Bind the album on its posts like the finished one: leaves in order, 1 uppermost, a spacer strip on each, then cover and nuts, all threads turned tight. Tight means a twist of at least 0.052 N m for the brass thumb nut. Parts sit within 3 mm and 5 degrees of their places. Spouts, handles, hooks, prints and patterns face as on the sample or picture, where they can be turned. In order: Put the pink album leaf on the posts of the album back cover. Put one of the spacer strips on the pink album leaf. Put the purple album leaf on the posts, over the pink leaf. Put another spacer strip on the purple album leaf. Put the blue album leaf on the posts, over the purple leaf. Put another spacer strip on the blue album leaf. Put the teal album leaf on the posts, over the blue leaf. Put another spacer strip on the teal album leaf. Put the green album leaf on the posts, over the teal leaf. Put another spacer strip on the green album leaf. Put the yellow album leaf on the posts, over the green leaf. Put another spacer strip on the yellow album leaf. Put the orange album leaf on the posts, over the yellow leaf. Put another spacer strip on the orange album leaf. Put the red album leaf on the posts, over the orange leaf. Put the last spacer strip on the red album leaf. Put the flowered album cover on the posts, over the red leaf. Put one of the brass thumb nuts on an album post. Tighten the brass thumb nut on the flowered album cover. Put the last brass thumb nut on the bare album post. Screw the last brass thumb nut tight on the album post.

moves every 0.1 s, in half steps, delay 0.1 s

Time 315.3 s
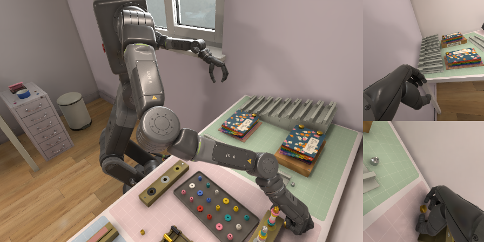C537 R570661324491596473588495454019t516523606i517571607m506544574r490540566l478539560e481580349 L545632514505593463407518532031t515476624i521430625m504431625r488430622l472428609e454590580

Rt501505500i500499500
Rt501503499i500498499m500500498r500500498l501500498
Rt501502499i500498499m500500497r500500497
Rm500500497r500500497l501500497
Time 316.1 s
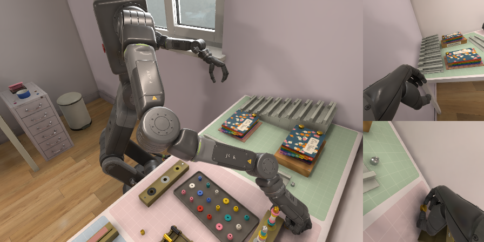C537 R570661324491596473588495454008t517530605i518564607m506544569r490540561l479539556e481580349 L545632514505593463407518532031t515476624i521430625m504431625r488430622l472428609e454590580

Ri500499500
Rt501501500r500501500
Ri500498500
Rm500500501l500500501
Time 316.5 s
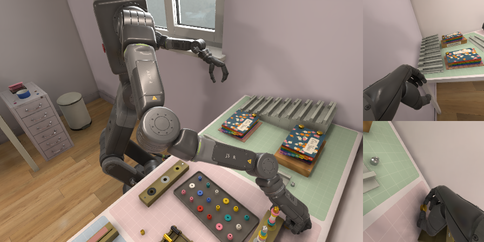C537 R570661324491596473588495454007t517531605i518564607m506544567r490541560l479540554e481580349 L545632514505593463407518532031t515476624i521430625m504431625r488430622l472428609e454590580

R499486504t500501500
R502466507t500502500
R504450517500496500500i500498499
R502444533500490500500
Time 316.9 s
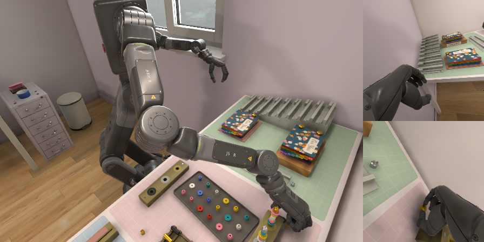C537 R570657324492596473588495454007t518531606i518563607m506544568r490541560l478540555e481579348 L545632514505593463407518532031t515476624i521430625m504431625r488430622l472428609e454590580

R492454556500482500500
R482468578500470500500e475462475
R475480597500462500500i500497499e474466479
R473484607500458500500t500503499m500500499l501500499e475472483
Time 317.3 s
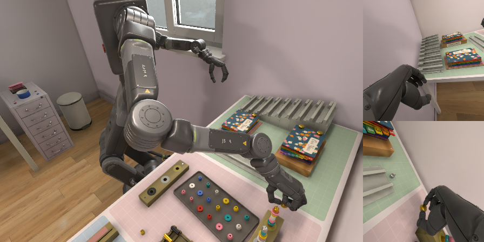C537 R568649336496596472595495468007t517531606i518563607m506544568r490541560l478540555e477571343 L545632514505593463407518532031t515476624i521430625m504431625r488430622l472428609e454590580

R472482609500458500500r500500499e480478489
R470484610500456500500t500504499i500497499m500501498l500500498e484478490
R472484609500456500500m500501498r500501498l500501498
R472484610502456500500
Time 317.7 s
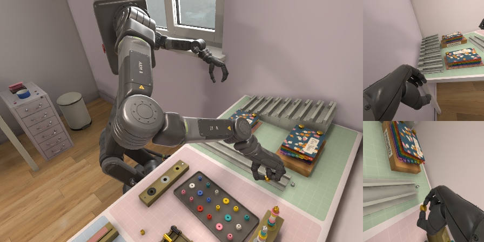C537 R562646358505596472600494498006t517532606i518563607m506544567r490541559l479540553e473567340 L545632514505593463407518532031t515476624i521430625m504431625r488430622l472428609e454591580

R476484610502458500500i501496499m500500498
R478486610502456500500
R484486612500456500500
R490486613500456500500t500503499i500498499m500500501
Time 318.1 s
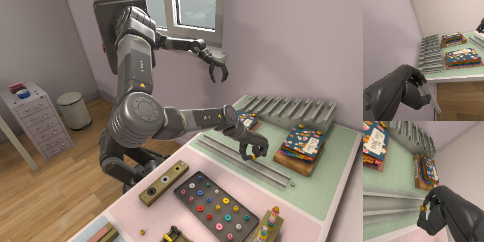C537 R558643380513596475596494528006t517532606i518563608m506545564r490542558l479541552e473565339 L545632514505593463407518532031t515476624i521430625m504431625r488430622l472428609e454591580

R497488611500456500500t500502499m500500502r500500501l500499501
R501488612502456500500
R507490609501456502500t501503498i501496498
R513490613502456500500t501504498
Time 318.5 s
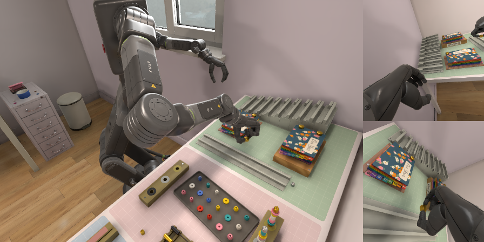C537 R557641402520596479583495555007t517532606i518563608m506544566r490542559l478540553e480567341 L545632514505593463407518532031t515476624i521430625m504431625r488430622l472428609e454591580

R518492610500456500500m500500499r499500499l500501499
R519494610500456500500
R522492609502458500500
R522492609502458500500m500500499
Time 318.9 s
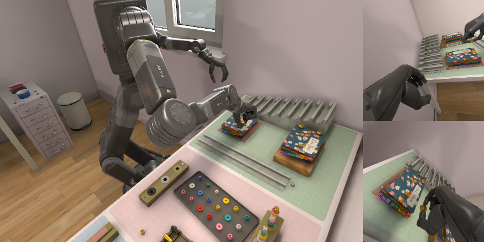C537 R561640425525596486563495578006t518532606i518563607m506545565r490542558l478541553e490575348 L545632514505593463407518532031t515476624i521430625m504431625r488430622l472428609e454591580

R522492609502458500500
R522494607500456500500
R523494605500458500500
R521496596500460500500
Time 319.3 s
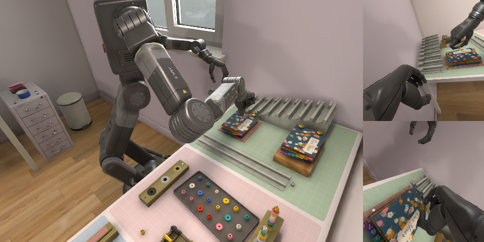C537 R565639447527596494537495593006t518532606i518563607m506545565r489542558l478541552e503583360 L546632514505593463407518532031t515476624i521430625m504431625r488430622l472428609e454591580

R515506578502470500500
R509522546502482499500
R503528521500492498500
hold
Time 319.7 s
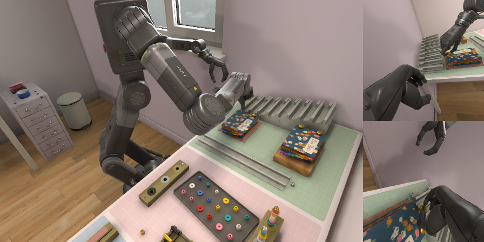C537 R568642460528596499519495598006t518532606i518563607m506545565r489542558l478541552e512587371 L546632514505593463407518532031t515476624i521430625m504431625r488430622l472428609e454591580

hold
R499498498502500500500
hold
hold
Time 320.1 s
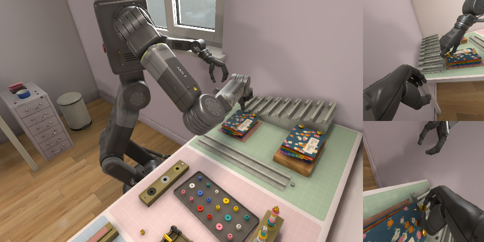C537 R569644461528596500519494598006t518532606i518563607m506545565r489542558l478541552e512587372 L546632514505593463407518532031t515476624i521430625m504431625r488430622l472428609e454591580

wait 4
R496510499
R494522499
R494524499498500500500
R496516499
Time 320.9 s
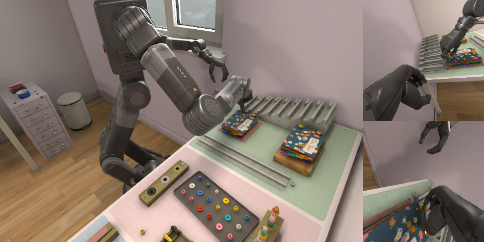C537 R568646461528596500519494598006t518532606i518563607m506545565r489542558l478541552e511588372 L546632514505593463407518532031t515476624i521430625m504431625r488430622l472428609e454591580

R498512501
R498512501
hold
hold
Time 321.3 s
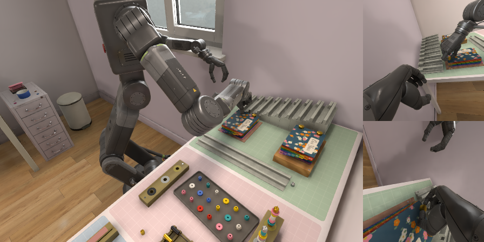C537 R568649461528596499519495598006t518532606i518563607m506545565r489542558l478541552e511589373 L546632514505593463407518532031t515476624i521430625m504431625r488430622l472428609e454591580

hold
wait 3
R498500501500530500500t500506498i500495498m500500499r500501499l501500499
R498500501500562500500r500501498
R498498501500584500500i501494498
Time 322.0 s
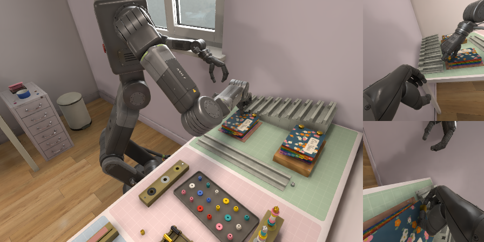C537 R568650460528596497525495597006t517532606i518562607m506545564r489542558l478541552e510591373 L546632514505593463407518532031t515476624i521430625m504431625r488430622l472428609e454591580

R500498502500592498500m500501499
R500498500500596498500
R500498500500598498500
R500498500498596500500
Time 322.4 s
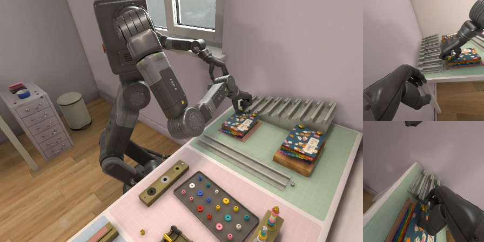C537 R568650460522596483575495566006t517532606i518562608m506545563r490543556l478541551e497606386 L545632514505593463407518532031t515476624i521430625m504431625r488430622l472428609e454591580

R500500500498594500500
R500500500498590500500e501516603
R500498500498582500500t501505498i501496498e520502584
R500498500498556500500t500502499i500498499
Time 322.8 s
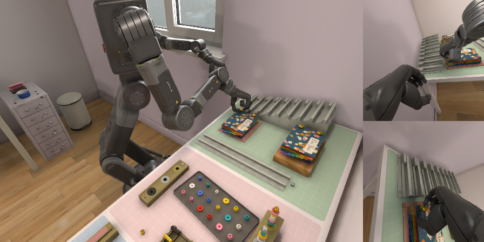C537 R567650460507596473600495508006t517532606i518562608m506546563r490543556l478541551e492614408 L545632514505593463407518532031t515476624i521430625m504431625r488430622l472428609e454591580

R500498498500522500500t500499500i500501500
R500498498506472500500i500501500e506494452
R499500496512428501500t500498500i500502500
R500500494518396502500t500497500i500503500e511468352
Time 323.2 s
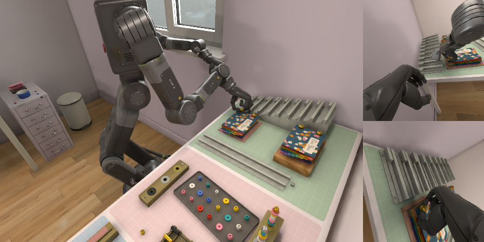C537 R567650460502596473599495490008t516531606i518563608m506546563r490543556l478541551e494613412 L545632514505593462407518532031t515476624i521430625m504431625r488430622l472428609e454591580

R499500496521386507500t500495501i500504500
R499498496520396509500t500496500
R500496498518408511500t500498500i499502500m500499504r500499504l500499503
R500498500515416512500m500500506
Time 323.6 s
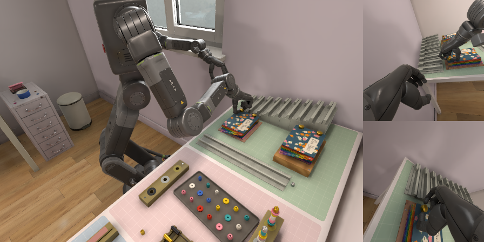C537 R567650460511599491582496558015t517526607i518567608m506546563r490543556l478541551e499605385 L545632514505593463407518532031t515476624i521430625m504431625r488430622l472428609e454591580

R502496499511418513500m500500506r501497505l501497504
R502496499507418512500m500500506r500498504l501499505
R504496499506418510500m500499505r500498503
R502496500504412507500m500499504r500500502
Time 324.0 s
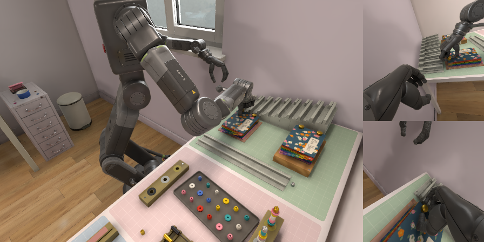C537 R567650461504600502538496593015t517526607i517568608m506545570r490540562l479539556e512590375 L546632514505593463407518532031t515476624i521430625m504431625r488430622l472428609e454591580

R500496502503406503500r500500502l500500502
R499496504502396500500
R499496504502388500500t500502500i500498500r500501502
R497494503500390500500t501505500i501495500
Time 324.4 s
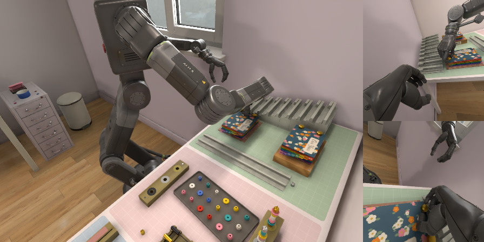C537 R567651461499600505474495596015t517526606i517568608m506544574r490540565l479539559e522587385 L546632514505593463407518532031t515476624i521430625m504431625r488430622l472428609e454591580

R498496501500396500500i501495500
R498496500500430500500i501495500
R498496500t500502500i500496500
R497498497498492500500t500498499i500499499
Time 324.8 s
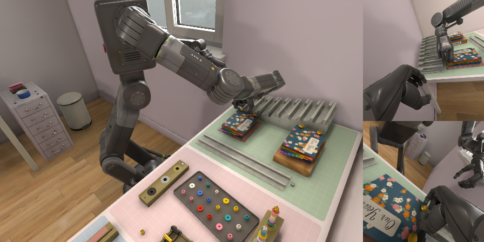C537 R567650461496600504420494559008t518530607i518563608m506544574r490541566l479539560e532582405 L546632514505593463407518532031t515476624i521430625m504431625r488430622l472428609e454591580

Rt500501498i501497497m500500498r500500498l500500498
Rt500504498i501495497m500500497r500500497l501500497
Rm500500497r500500497
Rt501505498i501494498m500500497r500500497l501501497
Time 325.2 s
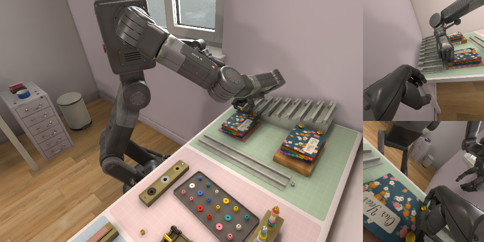C537 R567650461495600503418494557007t517530606i518562607m506544572r490541564l479539558e533582406 L545632514505593463407518532031t515476624i521430625m504431625r488430622l472428609e454591580

R499500498t501505498m500500497r500500497
Ri501493498m500500497r500500497l500500498
Rt500505498m500500497r500500497l500500498
Rm500500497l500500498
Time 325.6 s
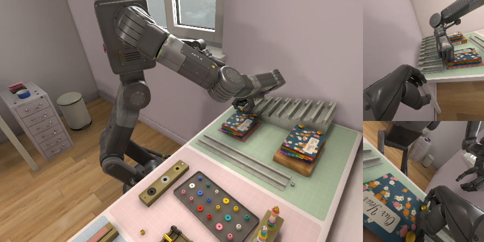C537 R567650461496600503418495557006t518531606i518562608m506544568r490540561l479540555e533582406 L546632514505593463407518532031t515476624i521430625m504431625r488430622l472428609e454591580

Rm500500497r500501497l500501498
hold
R499500498500516500500m500501497l500501498
R499500498500554500500r499501499
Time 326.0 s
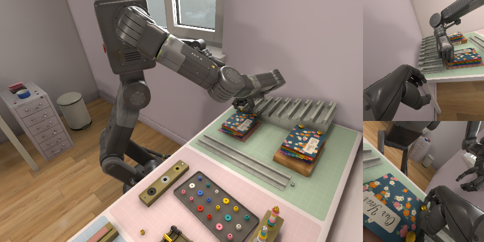C537 R567650461496600503418495557006t517531606i518562608m506544565r490541558l479541553e533582406 L546632514505593463407518532031t515476624i521430625m504431625r488430622l472428609e454591580

R499502496500592500500
R499500496500614500500e440524388
R499500496500620500500r500501499l500501500
R499500496502614500500
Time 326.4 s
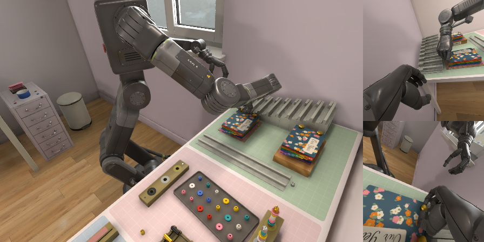C537 R567650461498600504458496590006t517532606i518562608m507545563r490542557l478541551e525586390 L546632514505593463407518532031t515476624i521430625m504431625r488430622l472428609e454591580

R497500497502604499500e428530441
R497500497502600499500e416554473
R497500497500596498500e414564497
R496500499500596500500
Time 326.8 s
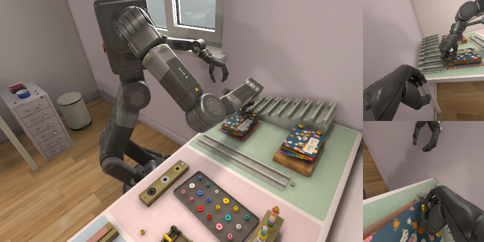C537 R567650461501600505530495595006t517532606i518562608m507545563r490543556l478542551e511592377 L546632514505593463407518532031t515476624i521430625m504431625r488430622l472428609e454591580

R496500499500600500500
R499500498500606498500
R499500498499612498500
R499500498498620500500
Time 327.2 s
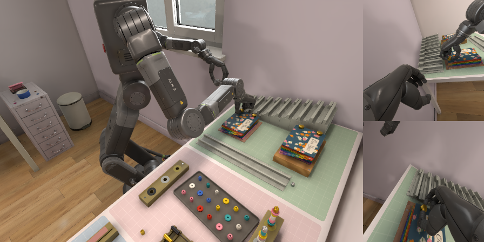C537 R567650460504600503584495555006t517532606i518562608m507545563r490543556l478542551e496605384 L546632514505593463407518532031t515476624i521430625m504431625r488430622l472428609e454591580

R496500499498628500500e459548638
R496500501498628500500e516514607
R496500499498624500500e551494591
R499500498498614500500t501504498i501494497
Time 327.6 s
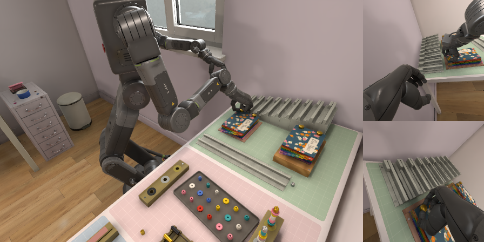C537 R567650460504600499597496474006t518532606i518562608m506545563r490543556l478542551e489614407 L545632514505593463407518532031t515476624i521430625m504431625r488430622l472428609e454591580

R498498500498586500500t500502499i500497499
R498498500498544500500t500500499i500501500e512492550
R500500498498486500500t500499500i500501500
R501500496500434500500t500498500i500501500
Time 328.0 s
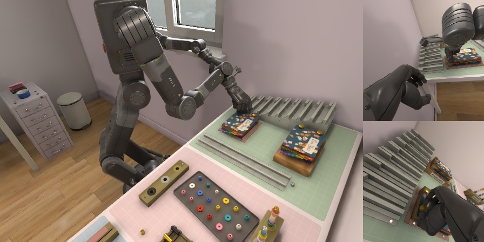C537 R567650460504600496566495425007t518531606i518562608m507545563r490543556l478542551e494613423 L546632514505593463407518532031t515476624i521430625m504431625r488430622l472428609e454591580

R500500494500396500500t500497500i500502500e494500377
R501498496500378500500t500495501i500504500
R500498498500372500500t499495500i499504500m500499505r500500503l501498503e522460349
R500496500502372500500t499498500m500499506r500499504l500499503
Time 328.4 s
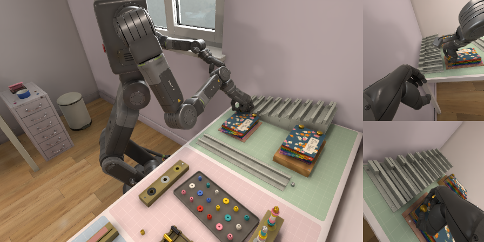C537 R567651460505600498597495476012t518528606i518565608m507545563r490543556l478542551e494612403 L545632514505593463407518532031t515476624i521430625m504431625r488430622l472428609e454591580

R500496500502376500500m500500506r500497505l500499504
R500496502502384500500t500501500m500500506r500498505l500499502
R500496502502396500500m500500505r500499505l500500502
R502496500504406501500m500499504r500501503l500500502
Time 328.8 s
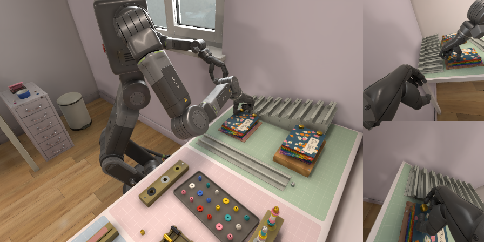C537 R567651460504600501582496556015t517525606i517568608m507544570r490540562l478540555e503599379 L546632514505593463407518532031t515476624i521430625m504431625r488430622l472428609e454591580

R502496500504416501500r500500502
R504496501502420500500l500500502
R502496500502418500500r500500501
R501494502502416500500l501499502
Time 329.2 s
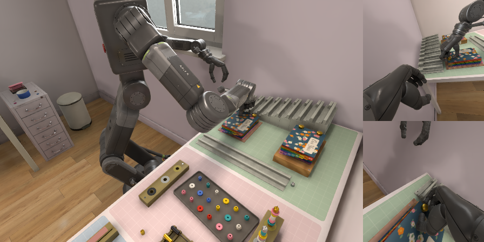C537 R567651460502600504536496593014t517526606i517568608m507543574r490540565l478540557e516585374 L546632514505593463407518532031t515476624i521430625m504431625r488430622l472428609e454591580

R499494504502412500500
R499496504502396500500
R499496504502382500500t501503500i501496500
R497496505502382500500t501505500i501494500
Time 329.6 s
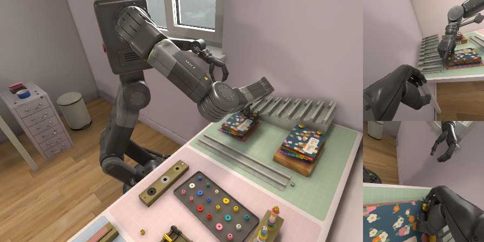C537 R567651460499600504474495596014t517526606i517568608m507543574r490540566l479539559e524584384 L546632514505593463407518532031t515476624i521430625m504431625r488430622l472428609e454591580

R497494505500394500500
R498496501498436500500t500503500i500496499
Ri500500499
R497498495t499499499i500497498
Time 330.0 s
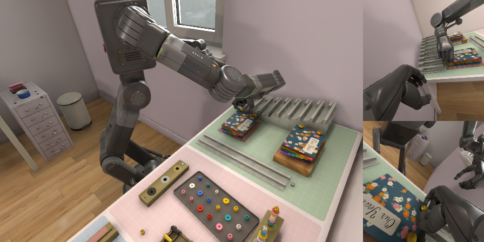C537 R567650461495600504419494558008t518530607i518563609m507543574r490540566l479539559e534581405 L546632514505593463407518532031t515476624i521430625m504431625r488430622l472428609e454591580

Rt500501498i501495497m500500498r500500498l500500498
R499498498500500500500t500504497i501493497m500500497r500500497
R500500500500516500500m500500497l501500497e498498483
R500500500500554500500t501505498i501493498m500500497r500500497
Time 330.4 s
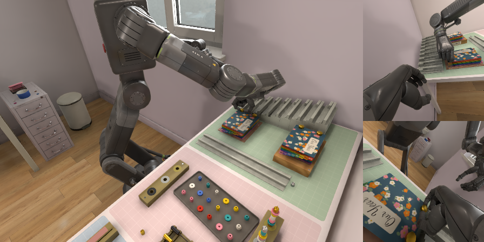C537 R567650461495600503418495557006t517530605i518561607m507543572r490540564l478539558e534580405 L545632514505593463407518532031t515476624i521430625m504431625r488430622l472428609e454591580

R499500498500590500500m500500497r500500497l501501498
R500498494500614498500m500500497l501500498
R499498496500616498500m500500497r500500497l500500498e443506391
R499496496502602499500
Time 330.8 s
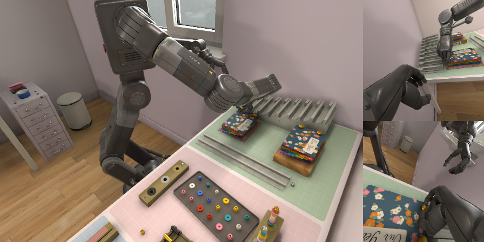C537 R567651461498600504458496591005t518532606i518562608m507543568r490540561l479540555e527583389 L546632514505593463407518532031t515476624i521430625m504431625r488430622l472428609e454591580

R499498498502586500500t500503499m500500497r500501497l500500498
R499500498500580500500e461506457
R497500497500576500500
R496498499500574498500m500501498r500501498l500501499
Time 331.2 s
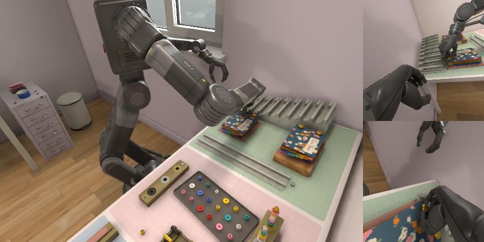C537 R568651460501600504521496598005t518532606i518562608m507543565r490541558l479540553e519583375 L546632514505593463407518532031t515476624i521430625m504431625r488430622l472428609e454591580

R496498499500576498500
R496498499500584500500
R498498500500594500500m500501499r499501499l500501499
R498498500500608498500
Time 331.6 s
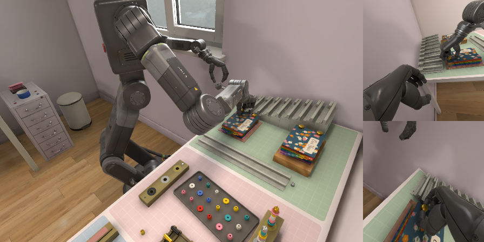C537 R567650460503600503567495574006t518532606i518562608m507544563r490542556l478541552e511590374 L546632514505593463407518532031t515476624i521430625m504431625r488430622l472428609e454590580

R499498498499618498500
R499498498498624500500
R496498499498628500500t500502499r500501500
R496500501498626500500i501494497
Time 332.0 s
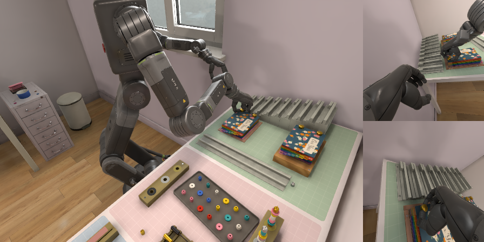C537 R567650460505600501600495505006t518532606i518561608m507545562r490542556l478542551e498607391 L545632514505593463407518532031t515476624i521430625m504431625r488430622l472428609e454590580

R496500501498620501500e498522644
R496498501498600501500t500501499i501496498
R496498501498562501500t500501500i500499500
R496498499498512501500t500499500i500501500
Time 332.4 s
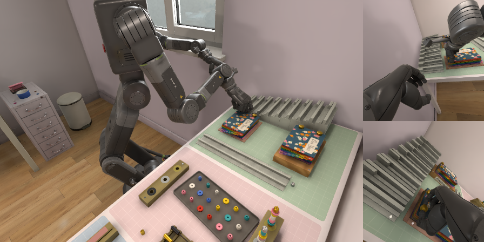C537 R567650460504600497573495432006t518532606i518561608m507545562r490543556l478542551e496613417 L545632514505593463407518532031t515476624i521430625m504431625r488430622l472428609e454591580

R499498496500452502500t500498500i500501500
R501498496500408500500t500497500i500501499e495498391
R499498496500384500500t500497500i500502499
R499500498500374500500t499495499i499505499m500499503r500498502l500499502e515464351
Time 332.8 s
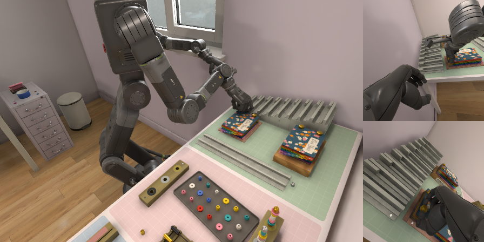C537 R567650460504600497585495448010t519529607i518563609m507545562r490543556l478542551e496612411 L546632514505593463407518532031t515476624i521430625m504431625r488430622l472428609e454591580

R498500500502372500500t498495500m500498507r500499503l500499503
R500498500502374500500t499499500m500498508r500498507l501497504
R500496502502382500500i500501500m500499507l501499505
R500498502502390500500m500501505r500500503
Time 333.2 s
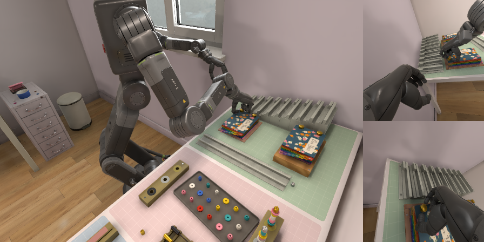C537 R567651460505600501595495532016t517524606i517568608m507543569r490541560l478540554e501603384 L545632514505593463407518532031t515476624i521430625m504431625r488430622l472428609e454591580

R500498502502402500500r500500502l500501503
R500496498502416500500r500500502l500500502
R500496498501424502500r500500502
R500496500501424502500r500500502e551452509
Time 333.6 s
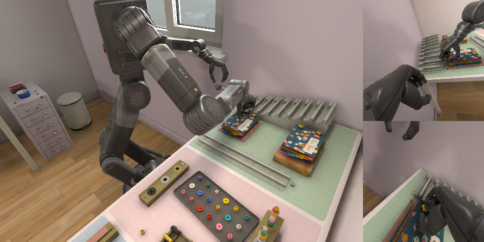C537 R567651460503600503553496585015t517526606i517568608m507544574r490541564l478540558e513587373 L546632514505593463407518532031t515476624i521430625m504431625r488430622l472428609e454591580

R502496500502422500500l501500501
R501496502502422500500
R499496504502414500500
R497496505502396500500
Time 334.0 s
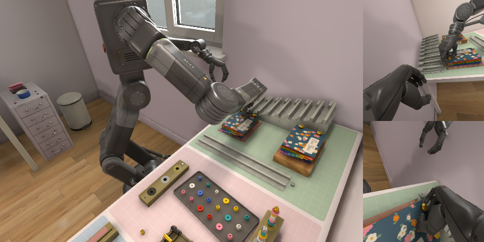C537 R568651460500600504504496600015t517526606i517568608m507544574r490541566l479539560e522581377 L546632514505593463407518532031t515476624i521430625m504431625r488430622l472428609e454591580

R497496503502382500500t500504500i500496500
R497496503500382500500t500505500i500495500
R497496503500404500500i501495500
R498496501498444500500i500495500
